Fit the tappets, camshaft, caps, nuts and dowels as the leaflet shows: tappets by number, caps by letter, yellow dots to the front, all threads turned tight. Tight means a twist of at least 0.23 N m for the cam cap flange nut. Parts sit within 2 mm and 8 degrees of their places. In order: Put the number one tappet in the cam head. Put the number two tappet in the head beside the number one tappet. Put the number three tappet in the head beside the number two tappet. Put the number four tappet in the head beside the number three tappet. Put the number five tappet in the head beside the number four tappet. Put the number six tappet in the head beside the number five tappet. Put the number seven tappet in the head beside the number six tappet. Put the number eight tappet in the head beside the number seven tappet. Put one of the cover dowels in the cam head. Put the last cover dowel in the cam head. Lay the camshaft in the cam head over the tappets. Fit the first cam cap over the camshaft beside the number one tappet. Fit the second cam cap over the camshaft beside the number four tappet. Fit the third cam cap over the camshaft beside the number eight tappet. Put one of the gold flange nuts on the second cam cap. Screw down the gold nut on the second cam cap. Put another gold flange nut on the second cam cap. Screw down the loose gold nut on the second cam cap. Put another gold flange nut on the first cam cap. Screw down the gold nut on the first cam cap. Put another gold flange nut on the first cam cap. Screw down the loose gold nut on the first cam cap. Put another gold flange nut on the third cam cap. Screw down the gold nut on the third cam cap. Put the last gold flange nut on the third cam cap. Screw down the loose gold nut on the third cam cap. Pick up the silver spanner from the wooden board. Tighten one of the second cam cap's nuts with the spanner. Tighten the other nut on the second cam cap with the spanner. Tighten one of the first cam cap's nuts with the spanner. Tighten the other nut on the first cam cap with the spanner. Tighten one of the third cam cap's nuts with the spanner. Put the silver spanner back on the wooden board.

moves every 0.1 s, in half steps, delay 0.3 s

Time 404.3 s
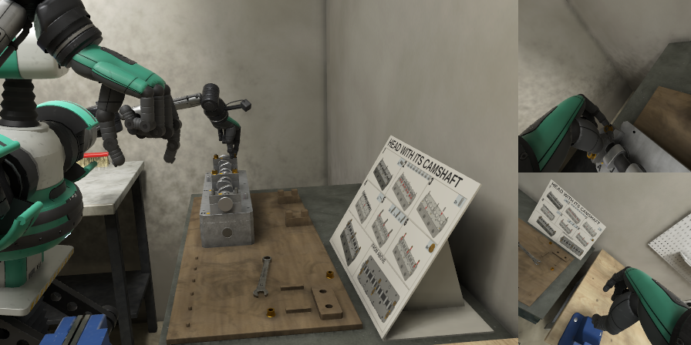C514 R463530397500600500600500507030t515516625i515578626m506544574r490540566l478539559e400543352 L476583626502600504448504414001t518465624i516441625m507456571r490460563l479461557e375547607

L496498508499604496500t497490497m500500497r500500497l500500498
L495498509499604496500i502510497m500500497l500500498
L496498511498608497500t495493497m500500497r499499498l500499498
L497496510499610498500t495494498m500500497
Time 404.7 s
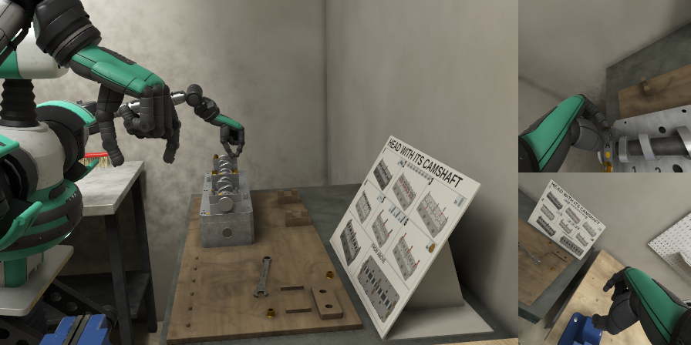C514 R464531397500600500600500507030t515516625i515578626m506544574r490540566l478539559e400543352 L477583625504600502403504476000t521461623i516445624m507456567r491460560l479461554e369547607

L500496510499614498500m500499498r500499499l500499499
L502498509500604497500t495494498i501509496r500499499l500499499
L503498508499564496500i501510496
L503498508499524498500
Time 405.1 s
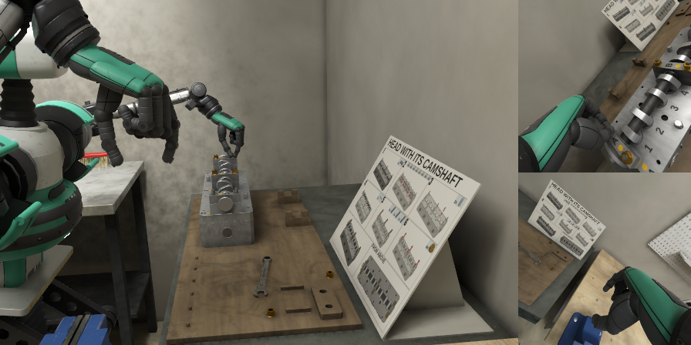C514 R463530397500600500600500507030t515516625i515578626m506544574r490540566l478539559e400543352 L476582625503600498412504548000t522458622i517446625m507456564r490459558l479460552e383548608

Lt494493498r500499499l500499500
hold
L505498506500486500500t494495498
L505496506503444500500t493500499i500504498m500501503r500501502l501501502
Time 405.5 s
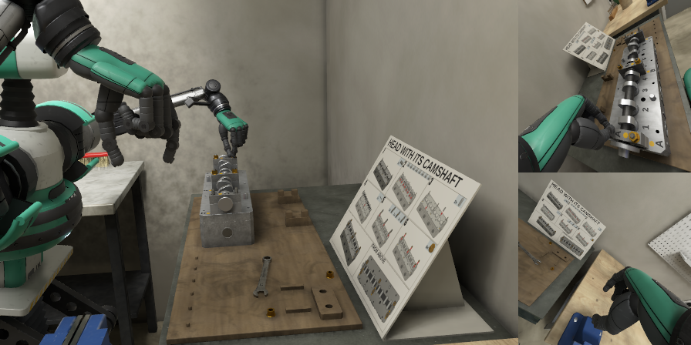C514 R463530397500600500600500507030t515516625i515578626m506544574r490540566l478539559e400543352 L476583625503600496437505577000t523458622i517446625m507455563r490458557l478458551e392549607

L503494508503404500500t492507501i499496500m500503506r500501506l501503504
L501496507502388499500t492511502i498491501m500501509r500501505l501502507e392496501
L499498508500388497500t492510502i498492501
L501500504500392497500t493508501i499494501m499499504r500500502l500500504
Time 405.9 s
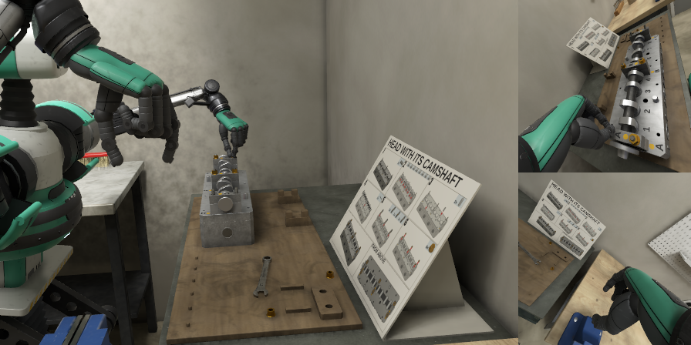C514 R463530397500600500600500507030t515516625i515578626m506544574r490540566l478539559e400543352 L476582625503600498420504560000t523459623i517446624m507456565r490459558l479459552e382548608

L502498499500394497500t498503500i500498500m499500502r500500502e464498495
L502498496500394497500t499502500m500500502r500500502
L502498496502392499500t501501500i500501500m500500501r500500502
L502500499501390502500t501499500r500500502
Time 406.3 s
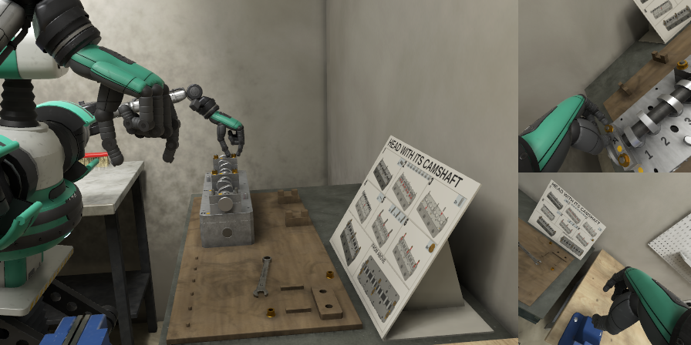C514 R463530397500600500600500507030t515516625i515578626m506544574r490540566l478539559e400543352 L476582627504600501401504488008t513470625i515436626m506456573r490459563l479460559e368547607

L503500500501384502500
L501500502501380502500t501499500
L500498500503378500500
L499498498501404502500
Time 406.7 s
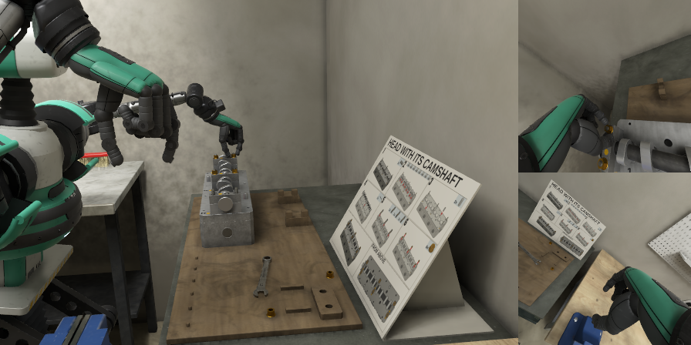C514 R463530397500600500600500507030t515516625i515578626m506544574r490540566l478539559e400543352 L476582626503600503435505424009t514470624i515437626m506456574r490459565l479461559e376547608

L500498497501448502500
hold
hold
hold
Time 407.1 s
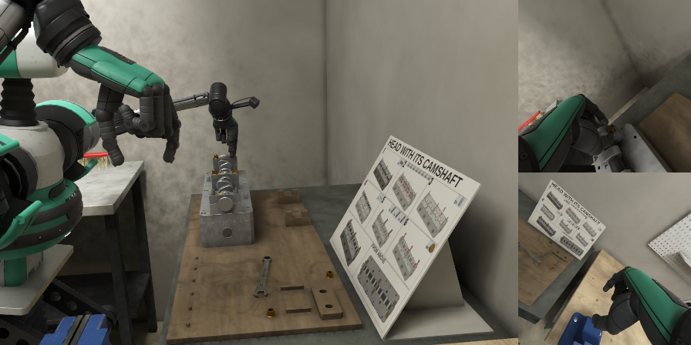C514 R464530397500600500600500507030t515516625i515578626m506544574r490540566l478539559e400543352 L476582626501600505502505400008t515470624i515437626m506456574r490459566l479461559e393549607

hold
L500502500t500497500i500504500
L500504500t500495500i500506500
Lt500495500i500506500
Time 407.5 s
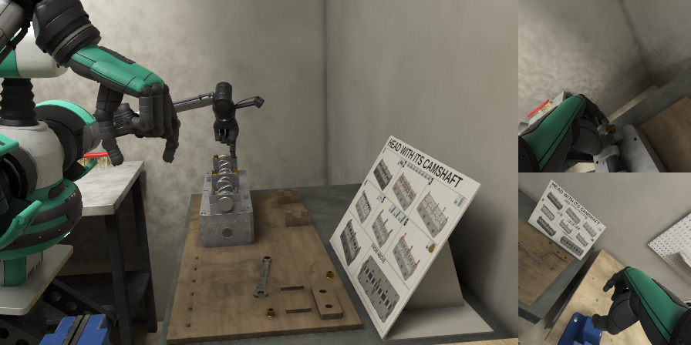C514 R463530397500600500600500507030t515516625i515578626m506544574r490540566l478539559e400543352 L476582626500600505505505400008t515470624i515437626m506456574r490459566l479461559e393549607

L500502500500508500500t500495500i500503500
L500502500500546500500t501497499i501505498
L500502500498590501500t501492497i502510496m500500498r500500499l500500498
L497498500500614500500t501488495i502515494m500500497r500500497
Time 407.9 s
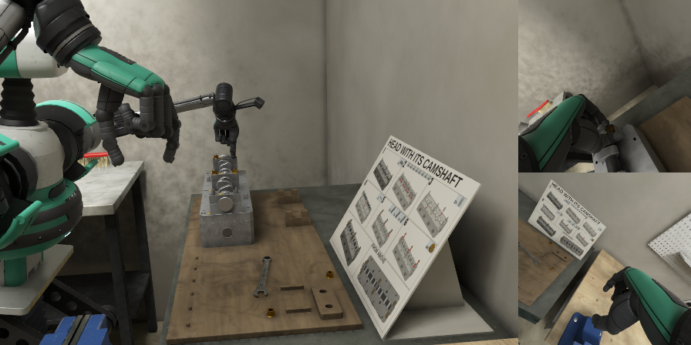C514 R463530397500600500600500507030t515516625i515578626m506544574r490540566l478539559e400543352 L476582626500600505503505400003t515466625i515440626m506456574r490459566l479461559e393549607

L499498498499620498500t501487495i502514495m500500497l501500497e402492498
L499498498499618498500t500487496m500500497r500500497
L500498500499614498500t498487496m500500497r500500497l501500498
L498498501500608497500m500500497l500500498
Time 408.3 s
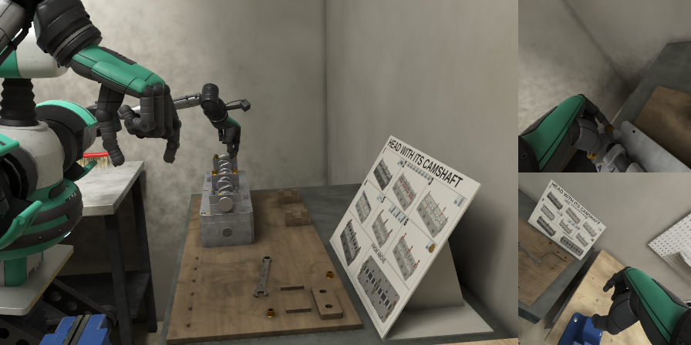C514 R463530397500600500600500507030t515516625i515578626m506544574r490540566l478539559e400543352 L476583626502600504447505415002t517466624i516441625m506456572r490459564l479460558e375547607

L498498504499606496500m500500497r499500497l500500498
L497496510499606496500i502510496m500500497l500500498
L497498510499608498500i502509497m500500497r500499497l500499498
L499498511499610498500m500500497l500499498
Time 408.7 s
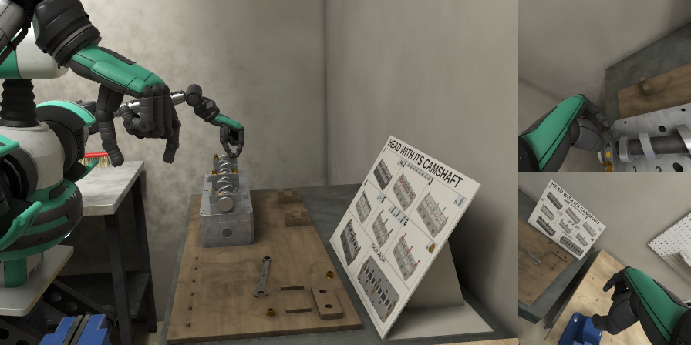C514 R463530396500600500600500507030t515516625i515578626m506544574r490540566l478539559e400543352 L477583625504600501401504486000t520459623i517446624m506456568r490460560l479460554e369547607

L500498510499614498500m500500497r500499498
L502496509499600496500m500499498r499499499l500499499
L503496508498560497500
L505496506499522498500
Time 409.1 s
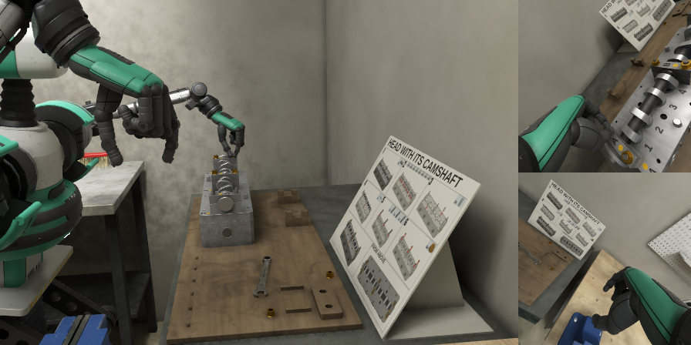C514 R463530397500600500600500507030t515516625i515578626m506544574r490540566l478539559e400543352 L476583625503600498413504550000t521459623i518447624m506456565r490459557l479459552e383548608

Li501510496r500499499
hold
L505498506500482500500t496496499i500506498
L505496506500438500500t499499500i500501500r500501500
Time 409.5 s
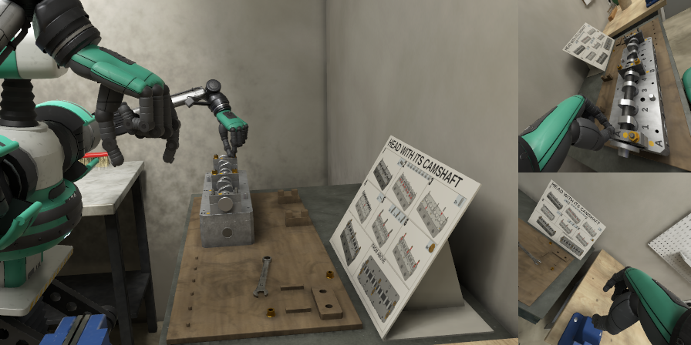C514 R463530397500600500600500507030t515516625i515578626m506544574r490540566l478539559e400543352 L476582625503600496437505578000t522459623i518447625m506455563r490458556l478459551e392549607

L503496508502402499500t500501500i500499500
L501496507502388499500t499501500i500499500e394498501
L499498506502388499500t499502499i500499499
L501498504500390497500t499503500i500499499
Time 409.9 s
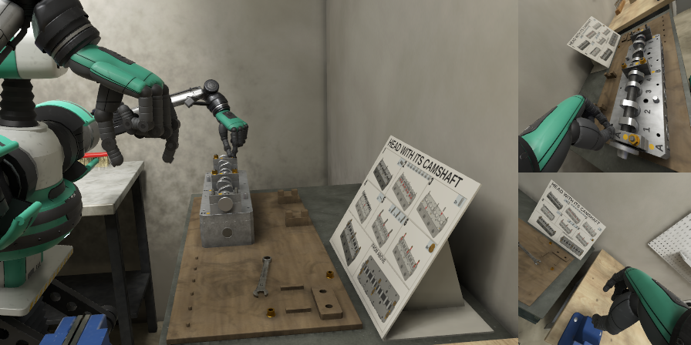C514 R463530397500600500600500507030t515516625i515578626m506544574r490540566l478539559e400543352 L476582625503600497419504559000t523460623i517445625m506455563r490458556l478458551e381548608

L500498503500394497500t499504500i500498499
L500498503502394499500t498504500
L500498500500392500500
L502498499500388500500t499501500
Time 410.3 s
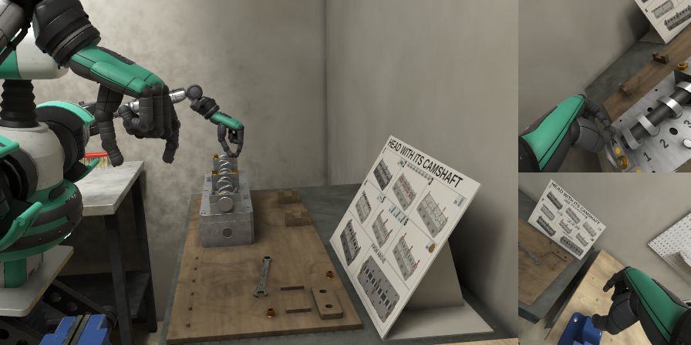C514 R464530397500600500600500507030t515516625i515578626m506544574r490540566l478539559e400543352 L476582626504600501401505487000t523463623i518441625m506455563r490459556l478458551e368547607

L502498499500384500500t500499500i499502499
L502500499501380502500t501498500
L502500499501380502500i500503499e615514502
L500500497502408503500t494501501i499501500m500502511r500501509l501502508
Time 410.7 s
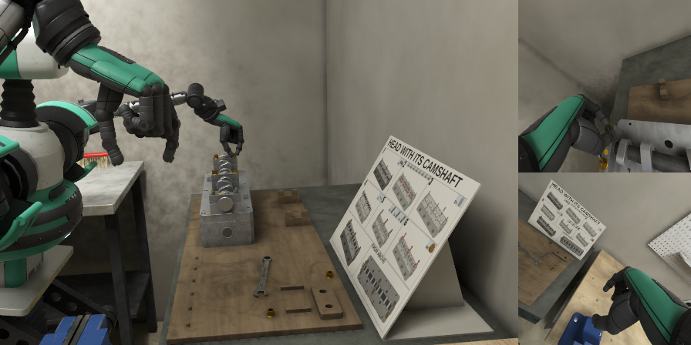C514 R463530397500600500600500507030t515516625i515578626m506544574r490540566l478539559e400543352 L476582626503600503446504416003t521465623i517439625m506455563r490459556l478458551e376547608

L500496497502454503500t494496499i500505499m500502508r500501507l501502506
Lt495492498i500508498m500500502r500499502l500500501
Lt499496499i501504499m500500497r500500497l500500498
Lt499498499i500503499m500500497r500500497l501500498
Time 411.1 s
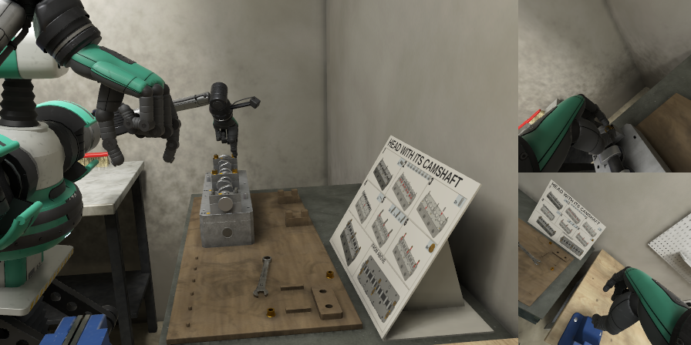C514 R464530397500600500600500507030t515516625i515578626m506544574r490540566l478539559e400543352 L476582626501600505504505400002t518466623i516440624m506457571r490460563l479461557e393549607

L497502500t499497499i500504499m500500497r500499497l500499498
L497504500t500497499m500499498r500499499
L497506500m500499500
Lm500500501l501500501
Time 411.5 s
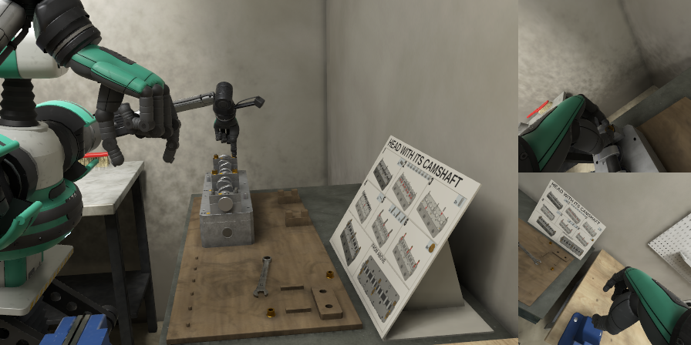C514 R464530397500600500600500507030t515516625i515578626m506544574r490540566l478539559e400543352 L476582626500600506505506400001t518465623i516441625m507456566r490458559l478459554e393549607

L497506500498528501500t500495499i501506498l501501500
L497506500498574501500t500494499i501507498m500500499
L497504500498608501500t500493498i501508497r500499499l500500499
L497502500498620501500t500491497i501509497m500499498r500499498l500499499
L497500500499620498500t500491497i502510497m500499498l500499498
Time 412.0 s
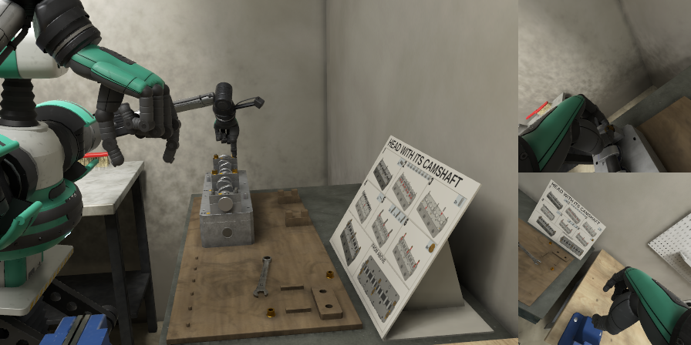C514 R464530397500600500600500507030t515516625i515578626m506544574r490540566l478539559e400543352 L476582626500600505492505400001t518465623i516441625m507456567r490458559l479460554e387549607

L499500498498616497500m500500498r500499498e434500493
L499500498498610497500
L500500500498608497500
L500500500500606497500
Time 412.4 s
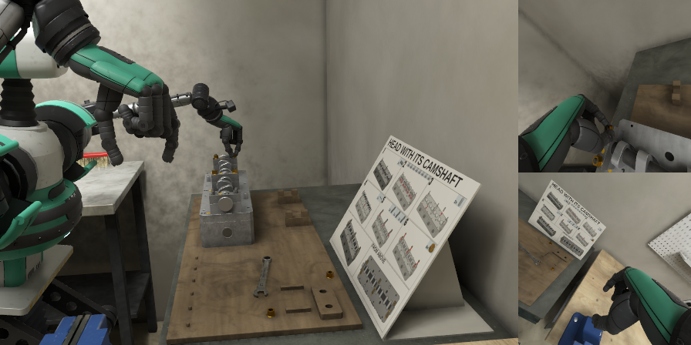C514 R463530397500600500600500507030t515516625i515578626m506544574r490540566l478539559e400543352 L476582626503600503417504445001t519463623i516440625m507455564r490457557l478459552e370547607

L502498499500608497500
L500498500499610498500i501512496m500499499r499500499
L502498503498614497500
L502498503498614497500
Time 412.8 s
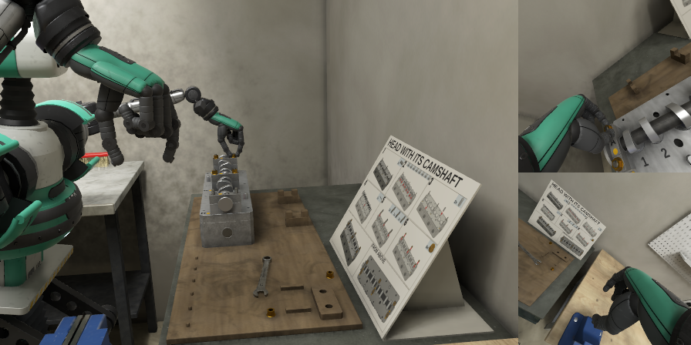C514 R463530397500600500600500507030t515516625i515578626m506544574r490540566l478539559e399543352 L476583626504600500400504505000t520463623i516442625m507455564r490457557l478459552e372548607

L501496502498580497500
Lt494493498
hold
L501498502500502500500
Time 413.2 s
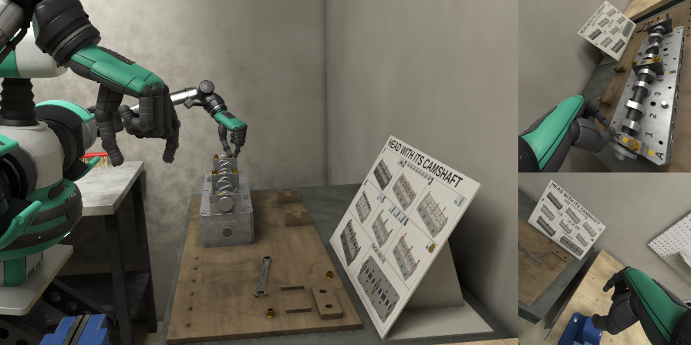C514 R463530397500600500600500507030t515516625i515578626m506544574r490540566l478539559e399543352 L476583626503600497431505573000t523462622i516443624m507455563r490457556l478459551e391548607

L502498503
hold
L505498504500494497500
L504496505502458499500t495497499i501505498m500500502r500501502l500500501
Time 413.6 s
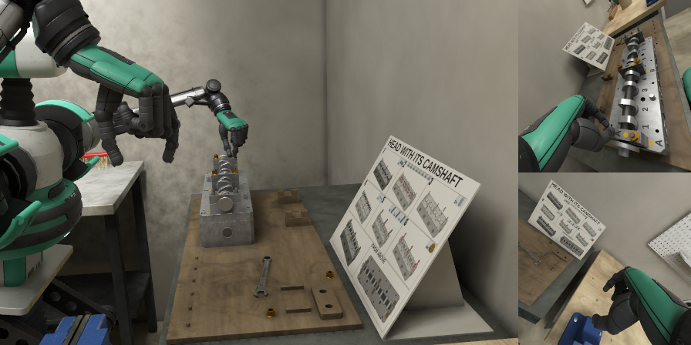C514 R463530397500600500600500507030t515516625i515578626m506544574r490540566l478539559e399543352 L476583625502600496437505578000t521460622i516444624m507455563r490457556l478459551e393548607

L504494505502414499500t495503501i500498501m500501504r501503503l501501504
L502496506502390499500t494508501i499494501m500503508r500502508l501502507
L501498504500388497500t495508501i499494501m499501508r500501505e405498495
L501498502500392497500t495506501i499495501r500500503l500501504
